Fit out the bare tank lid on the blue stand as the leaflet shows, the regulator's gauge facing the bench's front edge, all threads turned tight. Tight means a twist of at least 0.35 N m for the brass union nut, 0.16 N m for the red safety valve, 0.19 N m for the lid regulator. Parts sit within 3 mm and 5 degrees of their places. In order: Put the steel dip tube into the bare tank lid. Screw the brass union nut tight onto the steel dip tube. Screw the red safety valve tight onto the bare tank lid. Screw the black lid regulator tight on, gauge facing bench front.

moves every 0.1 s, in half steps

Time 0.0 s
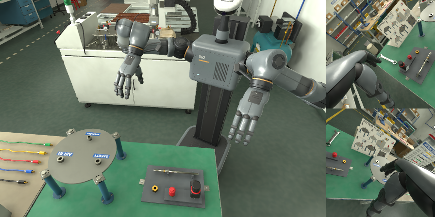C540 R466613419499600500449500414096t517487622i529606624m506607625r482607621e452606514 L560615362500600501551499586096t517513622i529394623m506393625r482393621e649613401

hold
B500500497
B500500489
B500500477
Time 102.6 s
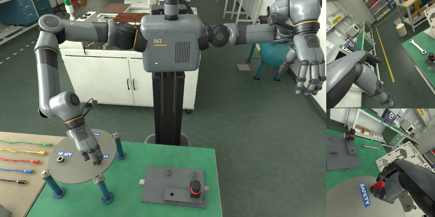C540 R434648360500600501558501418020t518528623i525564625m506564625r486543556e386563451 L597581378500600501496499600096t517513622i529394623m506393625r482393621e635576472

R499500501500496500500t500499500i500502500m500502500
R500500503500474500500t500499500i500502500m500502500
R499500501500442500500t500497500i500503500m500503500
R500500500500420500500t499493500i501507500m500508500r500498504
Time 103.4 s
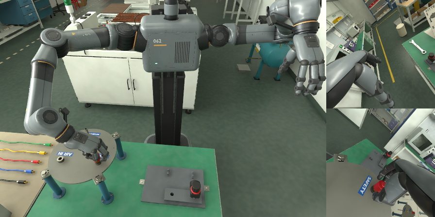C540 R433648360500600501600500500037t517520623i526574625m506574625r487540564e392572436 L597581378500600501496499600096t517513622i529394623m506393625r482393621e635576472

R499498499500394500500r500500503
R500500500500396503500
R499500499500396503500
R499500499500394503500
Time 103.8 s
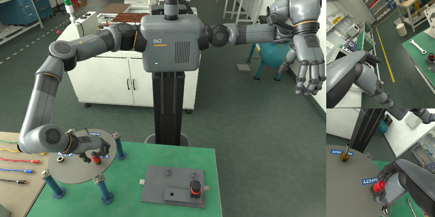C540 R433648360501600501569498572037t517520623i526574625m506574625r487540567e405578420 L597581378500600501496499600096t517513622i529394623m506393625r482393621e635576472

R500500497499396504500
R500498497499396504500e554478463
R499498499499394504500
R499498499499394504500
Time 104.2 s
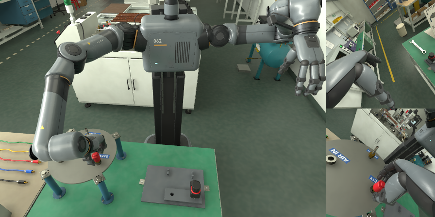C540 R433648359501600501497499600037t517520623i526574625m506574625r487540567e415574412 L597581378500600501496499600096t517513622i529394623m506393625r482393621e635576472

R499500499499396504500
R498498496500394503500
R497498497500394503500
R499498499499396501500
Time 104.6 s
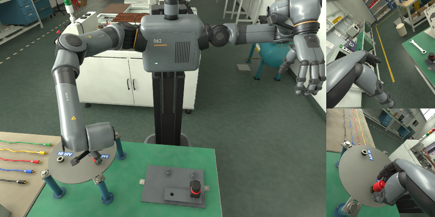C540 R433648359500600501427499568037t517520623i526574625m506574625r487540567e416567413 L597581378500600501496499600096t517513622i529394623m506393625r482393621e635576472

R500498500497396500500e474454528
R500500500499396501500
R501498501499396501500
R503498500500398500500
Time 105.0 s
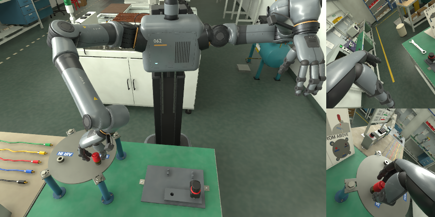C540 R433648359499600500400499495037t517520623i526574625m506574625r487540567e409558420 L597581378500600501496499600096t517513622i529394623m506393625r482393621e635576472

R501500501500396500500
R500500503499396499500
R500500503499398499500
R501498501500408500500
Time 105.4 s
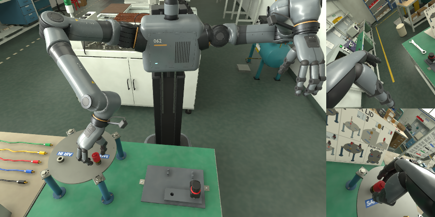C540 R433648359499600500434500425037t517520623i526574625m506574625r487540567e397555434 L597581378500600501496499600096t517513622i529394623m506393625r482393621e635576472

R500498500500446500500
R499500499499482499500
hold
hold
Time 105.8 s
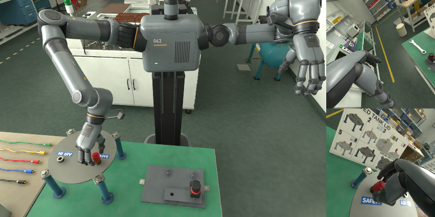C540 R434648359499600500455500411037t517520623i526574625m506574625r487540567e393555440 L597581378500600501496499600096t517513622i529394623m506393625r482393621e635576472

hold
Ri500499500
Rt499504500i499494500m500495500
hold
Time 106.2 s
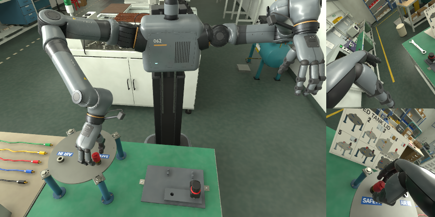C540 R433648359499600500454500411035t517521623i526572625m506573625r487540567e393555440 L597581378500600501496499600096t517513622i529394623m506393625r482393621e635576472

R500500500t500504500i499494500m500495500
Rt500504500i499494500m500495500
Ri499494500m500495500
Rt500504500i499494500m500495500
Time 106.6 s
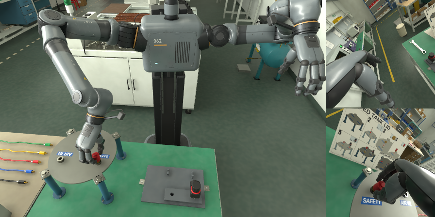C540 R433648359499600500454500411023t517526623i525565625m506566625r487540567e393555440 L597581378500600501496499600096t517513622i529394623m506393625r482393621e635576472

Rt500504500i500499499m500495500
Rt500505499i500495498m500497499
Rt501515496i499490497m500493497r500500498
Rt502524492i499485496m500489495r500500497
R500500500501528499500t502519494i499488496m500491496
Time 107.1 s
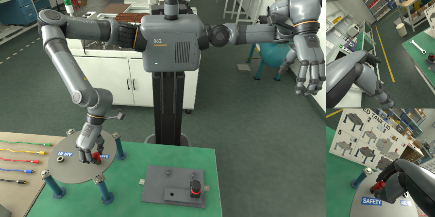C540 R433648359500600500452500412018t516528623i525563625m506563624r487541564e394555440 L597581378500600501496499600096t517513622i529394623m506393625r482393621e635576472

R500500500501570499500t502519494i499488496m500490496r500500497
R499500499501594501500r500500497e553498429
R499500499501602501500t503522493i499487496m500489496
R497500500501604501500t504525491i499485495m500488495r500500497 L500500500
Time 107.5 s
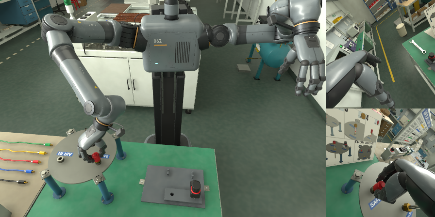C540 R433648358500600500406500465018t516528623i525562625m506563624r487541561e403556427 L597581378500600501496499600096t517513622i529394623m506393625r482393621e635576472

R499500501500604500500t504528490i499484495m500487494
R499500501500604500500r500501497
R499500501501602501500
R499500501501602501500r500501498
